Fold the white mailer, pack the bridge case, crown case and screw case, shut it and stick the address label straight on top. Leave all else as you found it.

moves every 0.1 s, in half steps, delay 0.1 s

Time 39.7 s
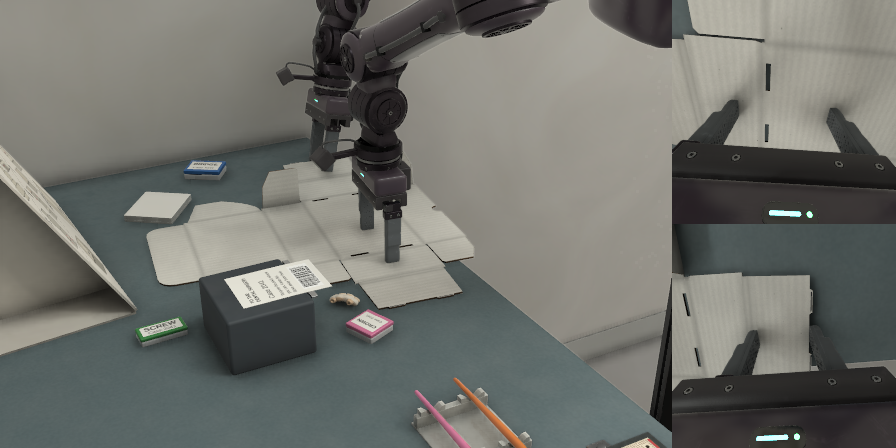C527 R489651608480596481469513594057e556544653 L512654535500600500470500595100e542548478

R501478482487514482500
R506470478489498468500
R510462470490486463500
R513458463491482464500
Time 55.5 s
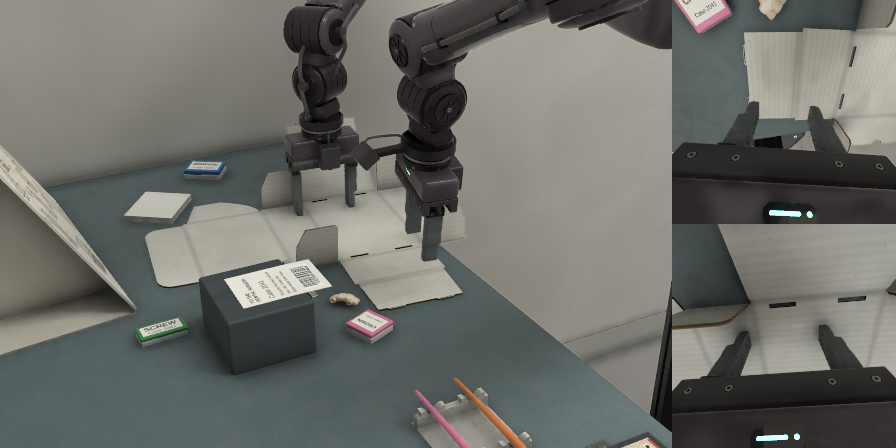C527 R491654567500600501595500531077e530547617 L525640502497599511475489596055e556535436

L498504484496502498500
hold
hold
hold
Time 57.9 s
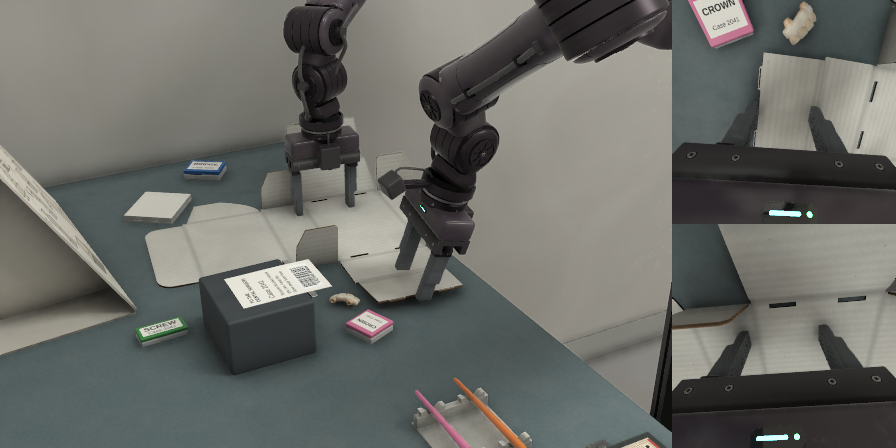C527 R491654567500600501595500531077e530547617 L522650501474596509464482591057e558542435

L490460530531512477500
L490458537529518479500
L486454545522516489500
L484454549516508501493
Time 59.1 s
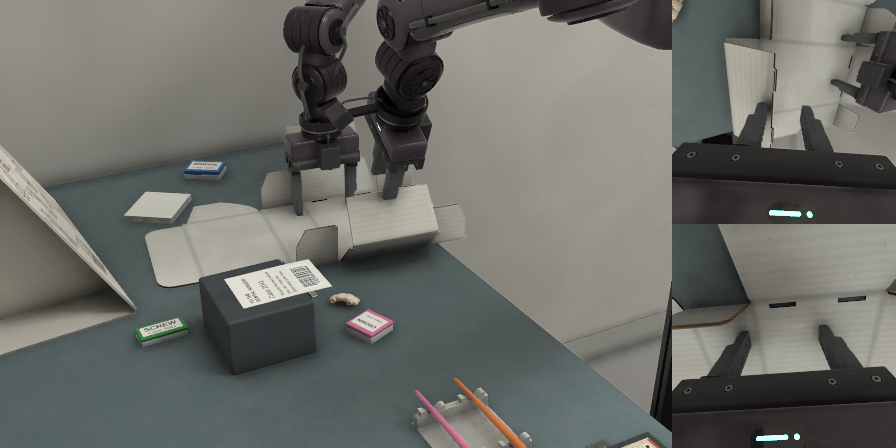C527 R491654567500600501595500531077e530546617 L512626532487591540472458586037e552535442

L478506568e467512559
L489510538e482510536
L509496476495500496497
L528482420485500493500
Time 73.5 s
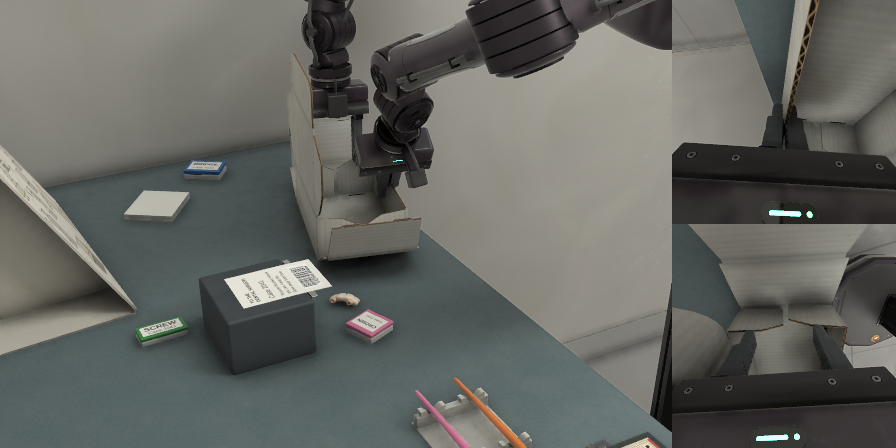C527 R496638577501600492597501523059e537540635 L516646562490586550402501479003e546554464

R501518502499500498494
hold
hold
L500514497498500501500
L503504498498504501513
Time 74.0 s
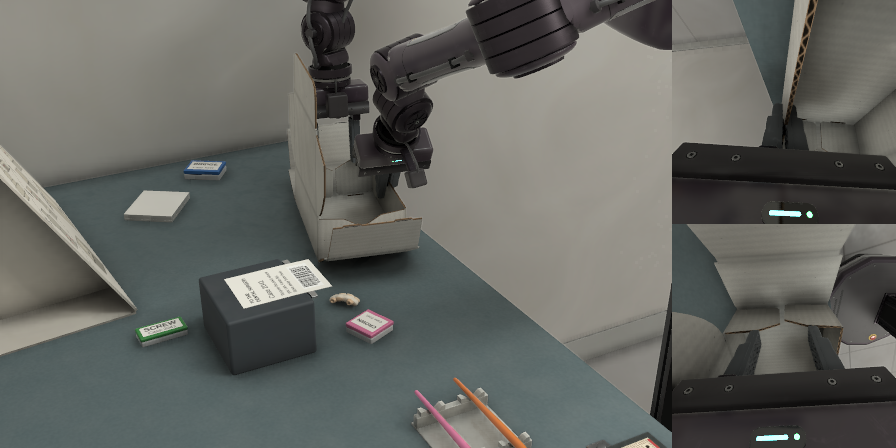C527 R496638577502600492597499523054e537540635 L515646562490586550402501479002e546555464

L503502498
hold
hold
hold
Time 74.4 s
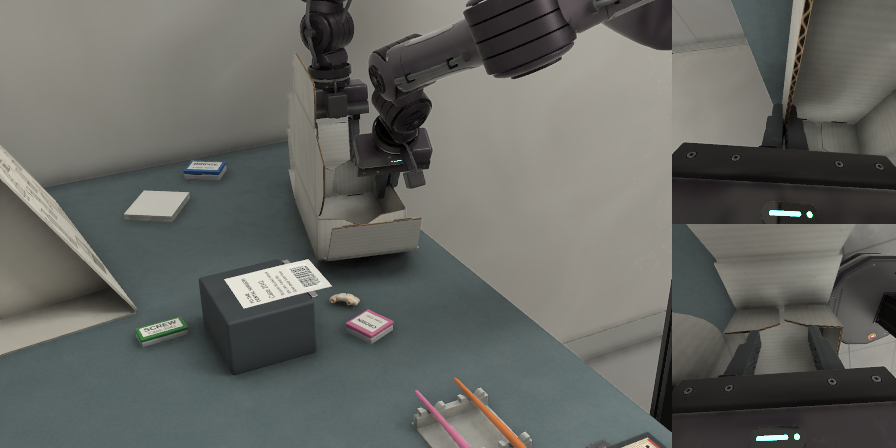C527 R496638577503600492597499523054e537540635 L515646562491586550402501480003e546554464

hold
L500498500498500501500
L501486492494500499500
L505472479489502498500
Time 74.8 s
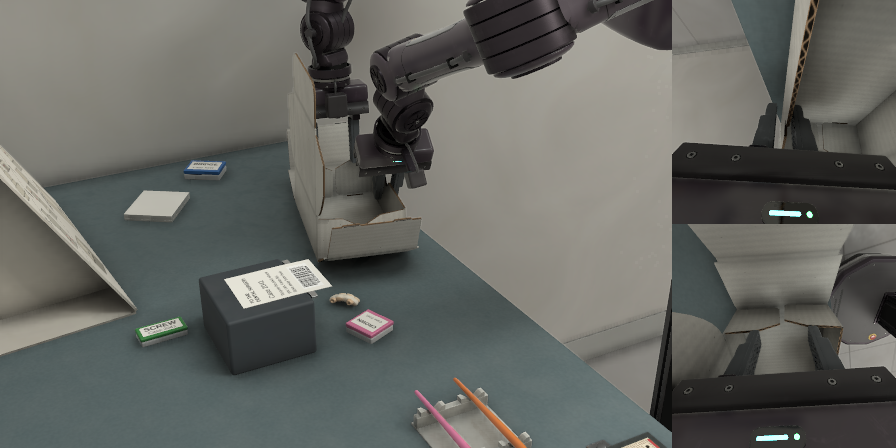C527 R496638577503600492597499523053e537540635 L516646562490587549402500481015e546553464

L506450461482504499500
L510432446476508501534e489434486
L510424436472520509500e489416488
L509428428467534517500
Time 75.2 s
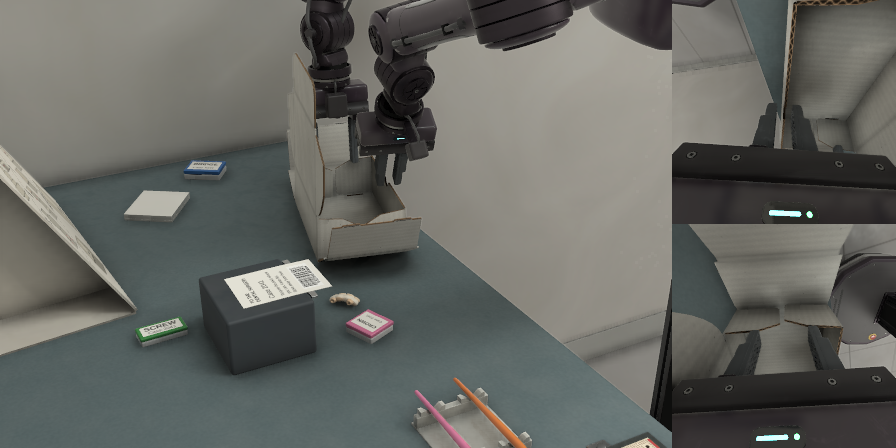C527 R496638577503600492597499523053e537539635 L517633552492593536401496486015e544540461

L507436422465548523500
L503444420466558528500
L496456414467562529500
L489466404469566528500e523436463
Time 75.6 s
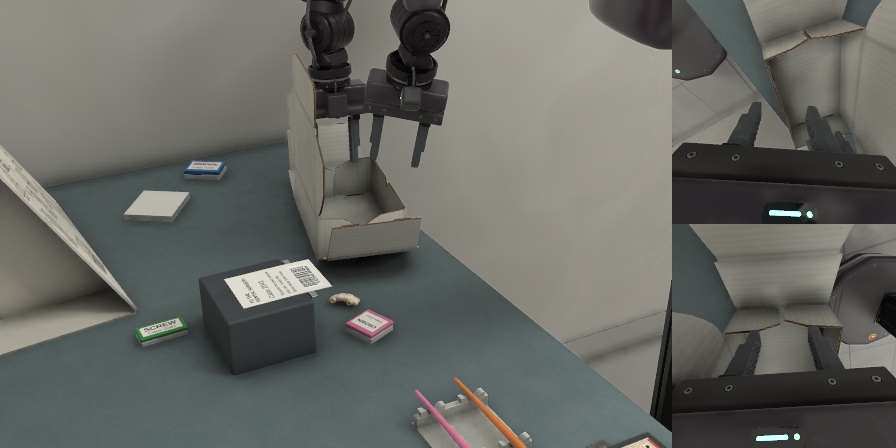C527 R496638577502600492597499523053e537540635 L518620536482597517406478526049e545523456

L483476396471568524500e534444445
L479486391472568523500e540458440
L476494391472568523500
L474500395471568521500
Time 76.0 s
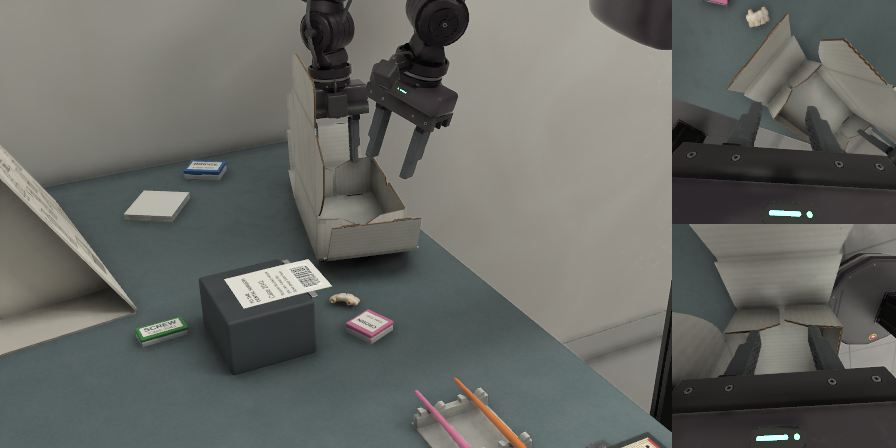C527 R496638577502600492597499523053e537540635 L514615513470595508437474573049e554513442

L474514405473562520500e546502438
L475526416475554521500e547538433
L479528438481540514500e536546448
L486524461487526509500e521530472
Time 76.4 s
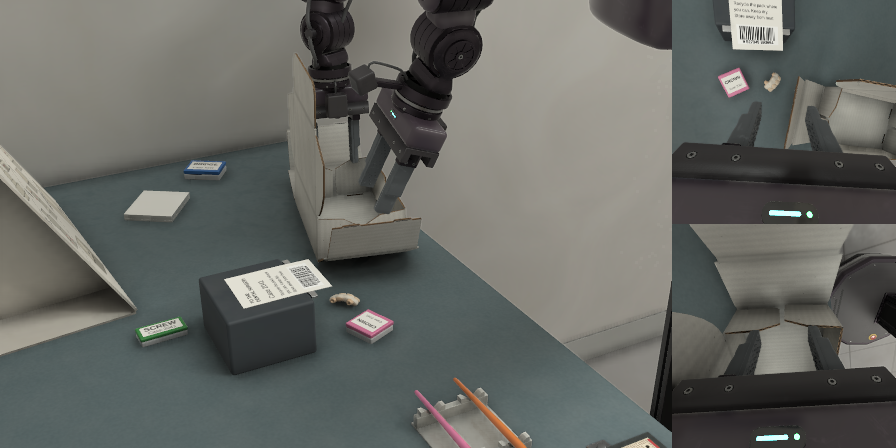C527 R496638577502600492597499523053e537540635 L508619493459591506478483596049e564518429

L493512483492512506500
L499504498497504502500
hold
hold
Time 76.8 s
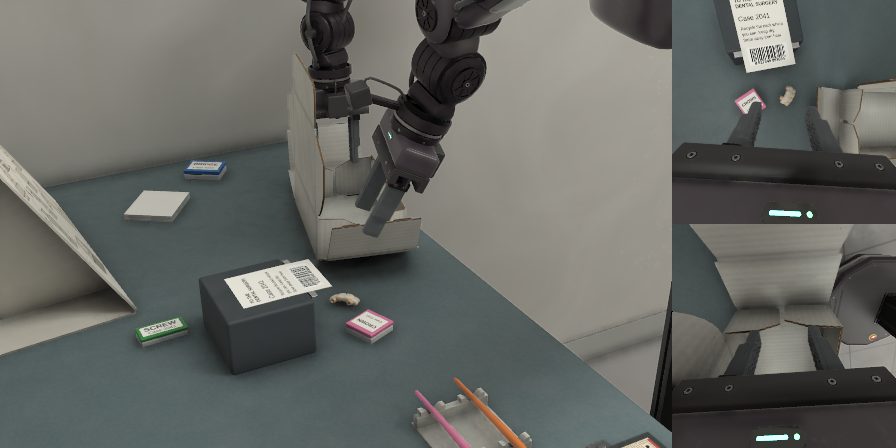C527 R496638577502600492597499523053e537539635 L507621489456590506487487598049e565519427

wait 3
L500498503
hold
L500500503
hold
hold
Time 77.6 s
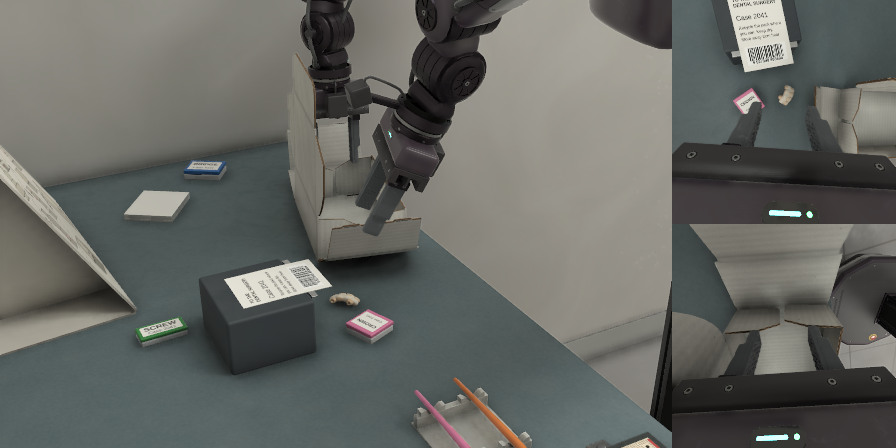C527 R496638577502600492597499523053e537539635 L507621490456590506487487598049e564519428

L496532501e498536497
L493564500e487558502
L495574504
L495562514
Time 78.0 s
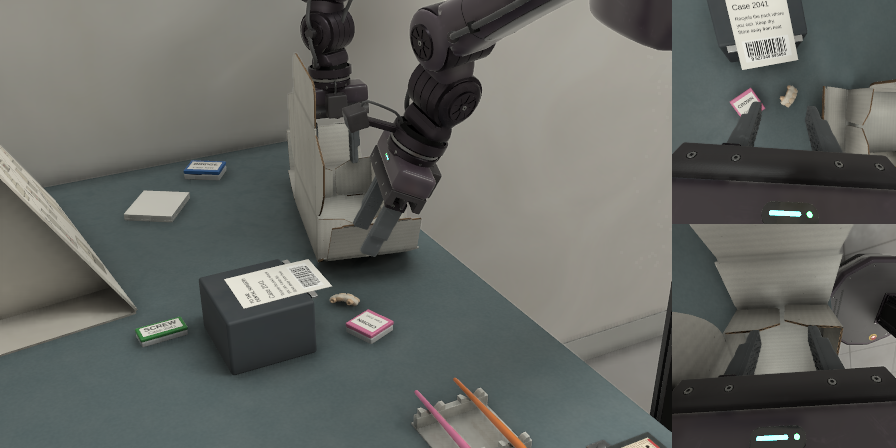C527 R496638577502600492597499523053e537540635 L505632490457590506487487598049e562528429

L494536529504500502500
L493512545507502502500
L491494552508504501500
L489484556508504501500
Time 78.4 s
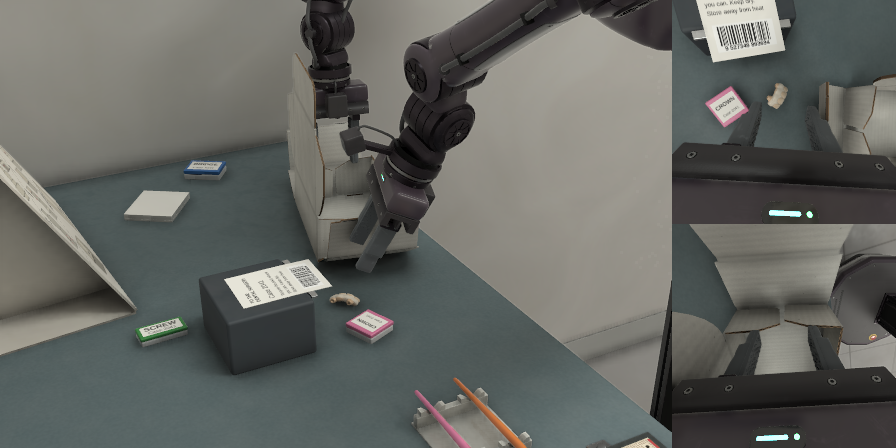C527 R496638577502600492597500523053e537540635 L504636498456589510489483598049e558532433

L488476561511506502500
L485474568515508504500e486496518
L485480573517508503500
L485490578515508504500
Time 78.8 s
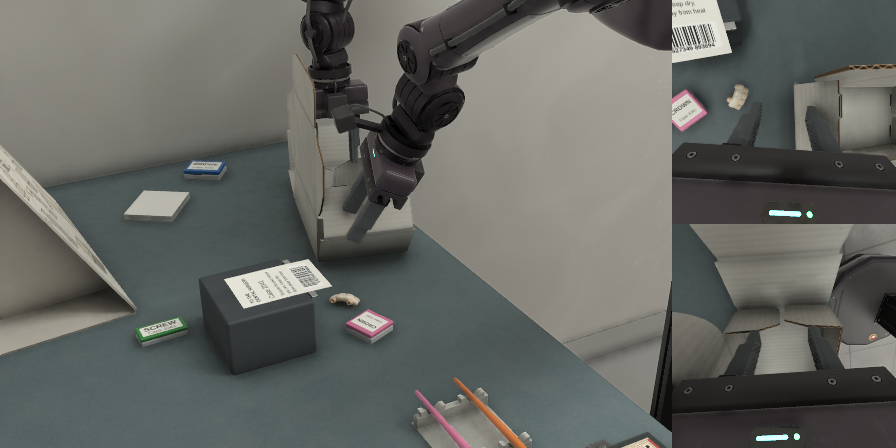C527 R496638577502600492597500523053e537540635 L501631512455587522494473596049e555532437

L486502575
L487512569
L490522557497498500500
L492530540493496498500
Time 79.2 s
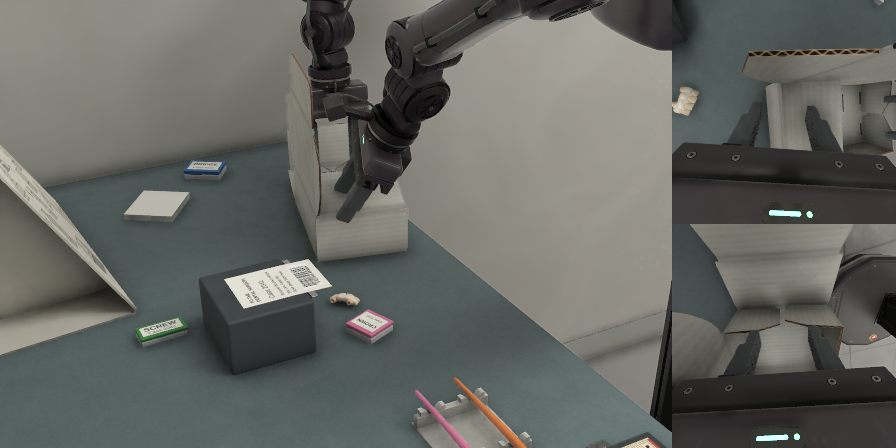C527 R496638577502600492597500523054e537540635 L498634527454585524495470595049e549537447

L495534521481490494500
L499536506470486493500
L498536501468486494500e472514593
L499538498469486495476e479520590
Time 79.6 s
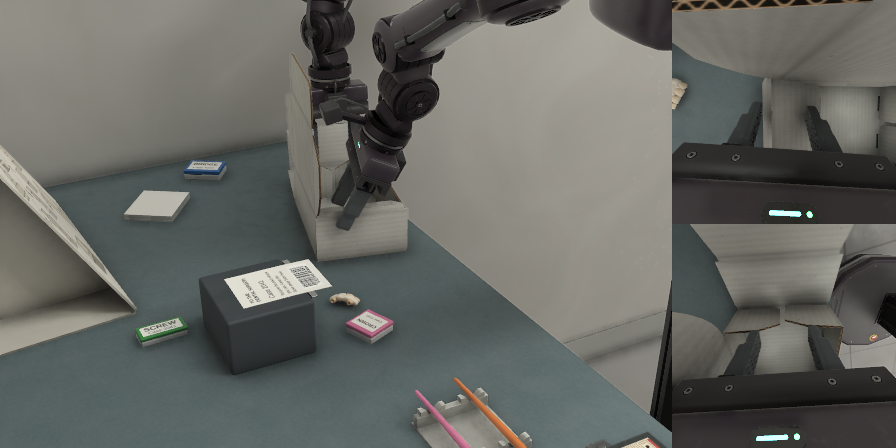C527 R496638577502600492597500523054e537539635 L498641530457590505486488598049e543540464

L496538498477488502500
L492536496484494509500
L493526488491498512500
L499516486497500512500
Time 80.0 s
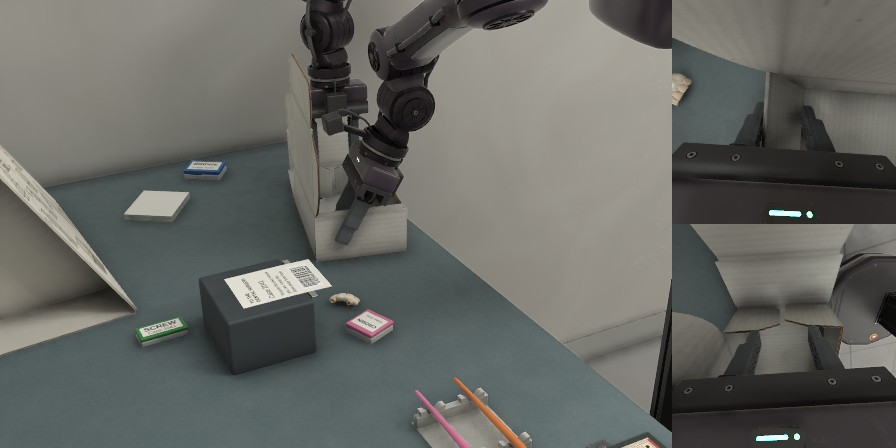C527 R496638577502600492597500523053e537539635 L496648529452587490481501598029e542545474

L503512488500500507500
L505512484501500502490
L505508486500500500482
hold
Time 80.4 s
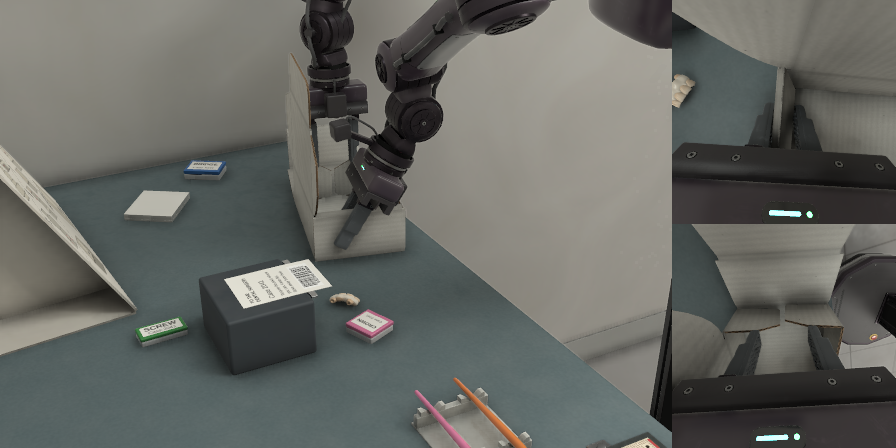C527 R496638577502600492597500523053e537539635 L497649526449585489480500598012e542546473

hold
hold
hold
hold
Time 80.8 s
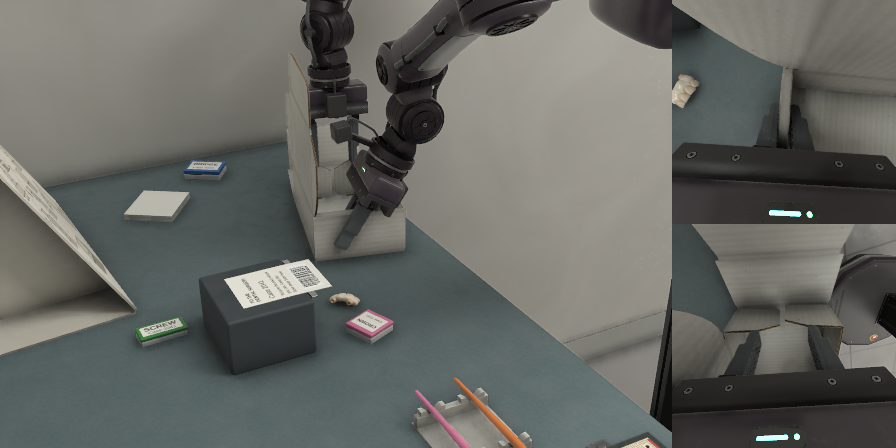C527 R496638577502600492597500523053e537539635 L497649526449585490480500598010e542546473

hold
L502504499502500499495
hold
hold
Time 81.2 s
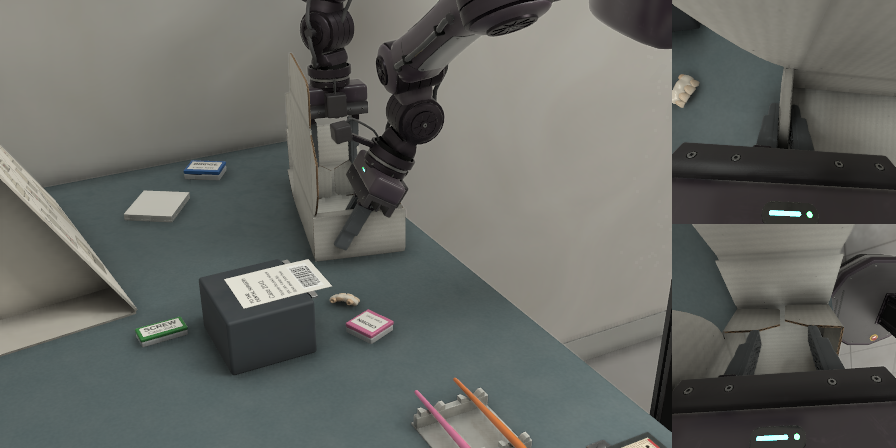C527 R496638577502600492597500523053e537539635 L497649526449586490480500598010e542546472

hold
L500502500500500500495
hold
hold
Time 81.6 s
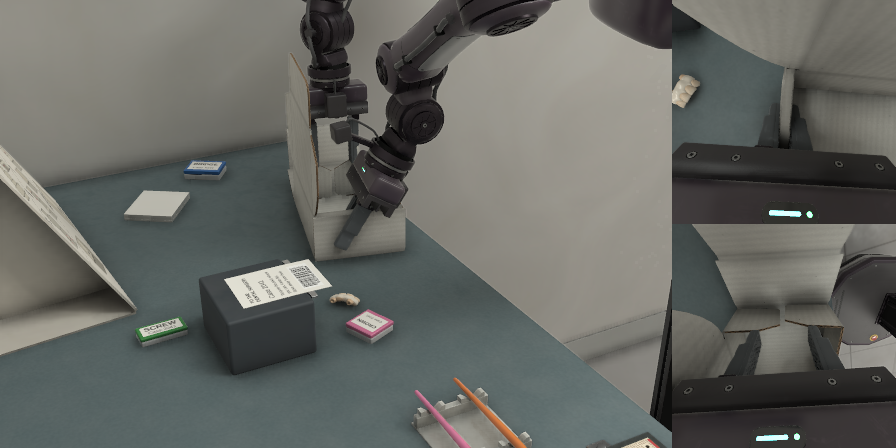C527 R496638577502600492597500523053e537539635 L497649526449586490480500598008e542546473

L500502500502500499510
L500502500502500499505
hold
hold
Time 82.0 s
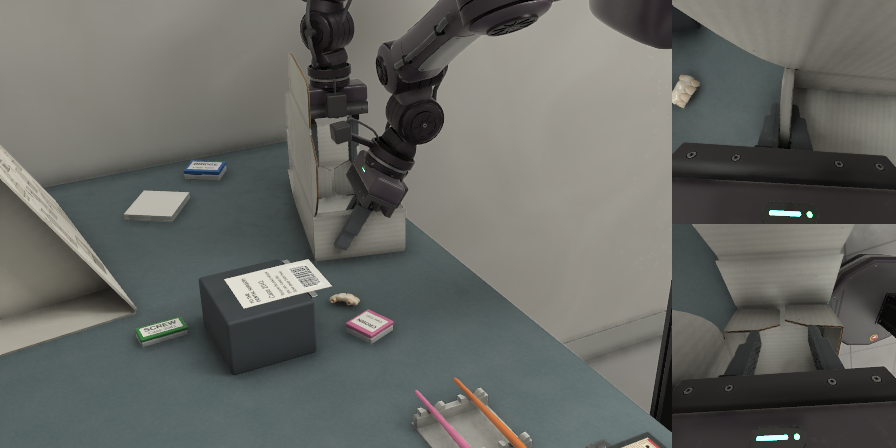C527 R496638577502600492597500523053e537539635 L497649526449586490481500598015e542546473

hold
hold
hold
L500500497498500501495
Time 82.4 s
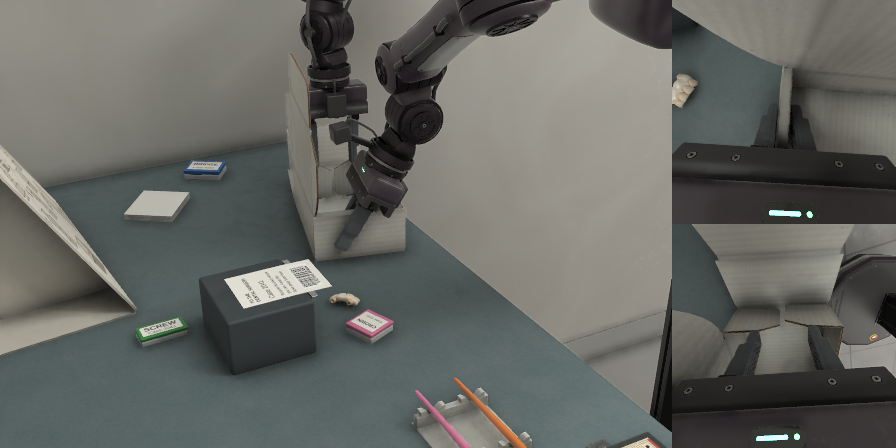C527 R496638577502600492597500523053e537539635 L497649526450586490481500598013e542546472

hold
L500500500501500502500
hold
L500500500501500502497
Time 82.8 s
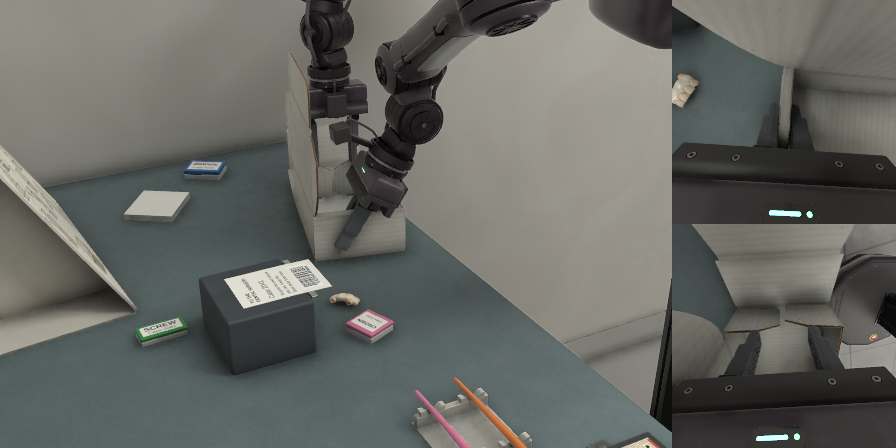C527 R496638577502600492597500523053e537539635 L497649526450586490480500598010e542546472

hold
hold
L500508500
L498518501
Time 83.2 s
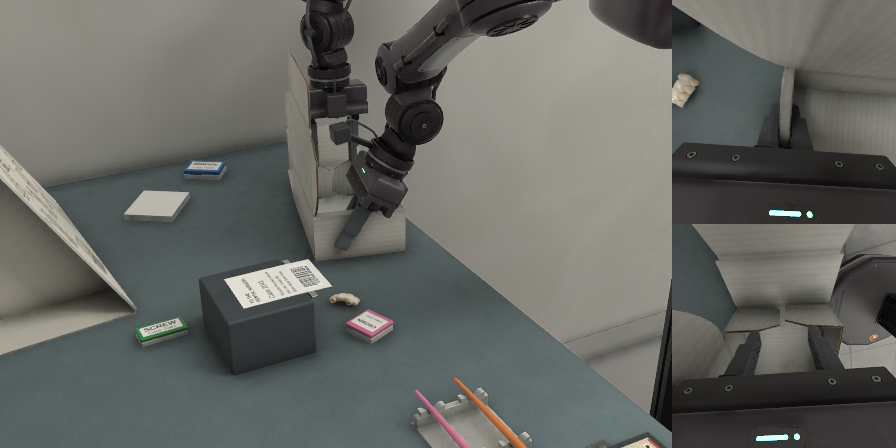C527 R496638577502600492597500523053e537539635 L497649526450586490480500598009e542546472

L498526501
L498534501
L500538503
L500540503
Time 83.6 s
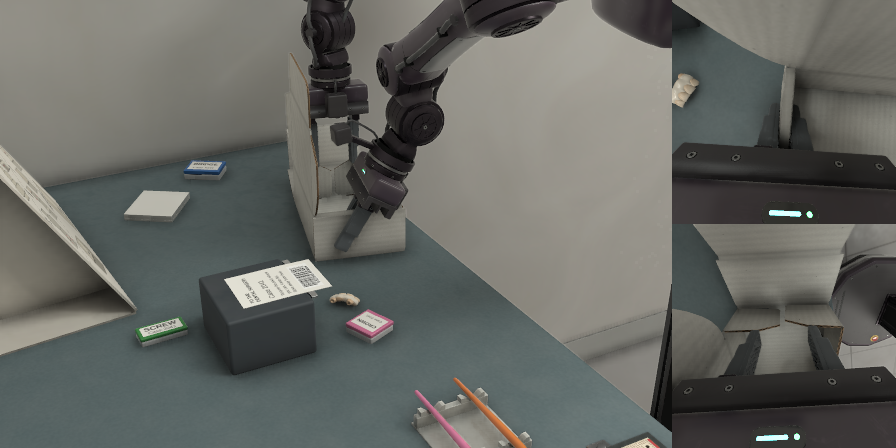C527 R496638577501600492597501523053e537539634 L497650526449586489480500598009e542547473

hold
L500538503
hold
hold
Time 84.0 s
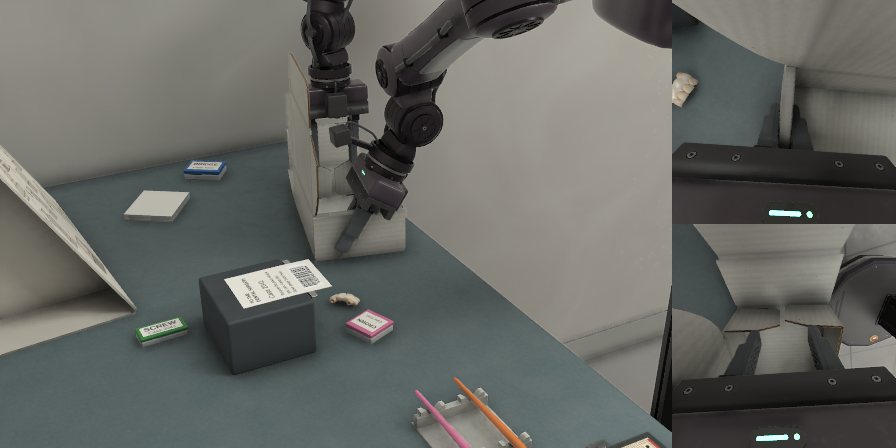C527 R496638577501600492597500523053e537540634 L497650526451586490480500598009e542547473

L498536501500500503505
hold
hold
hold
hold
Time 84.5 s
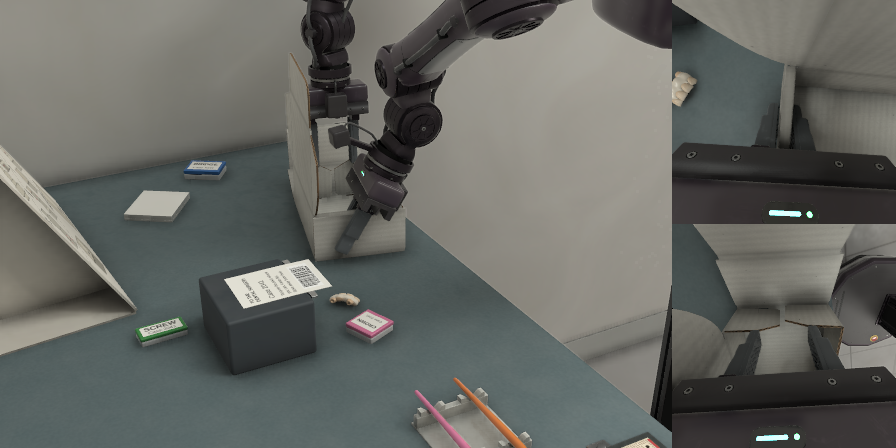C527 R496638577502600492597500523053e537540634 L498651526453588491481500598014e542547472

hold
L496526498496498511510
L495528496490496510500
R504518502500500500500 L495532494484492509500
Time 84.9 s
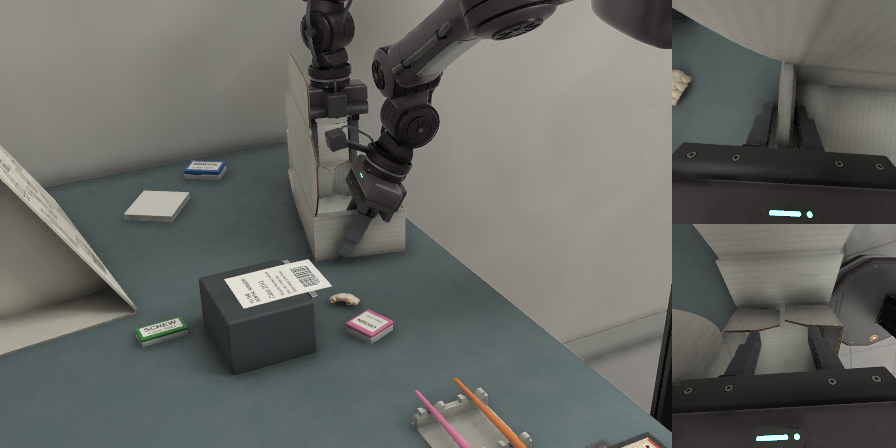C527 R496638577502600492597500523053e537539635 L498652527454588491482500598024e542547473

L496532491483488510500
L494534492480486510500
hold
L493530500
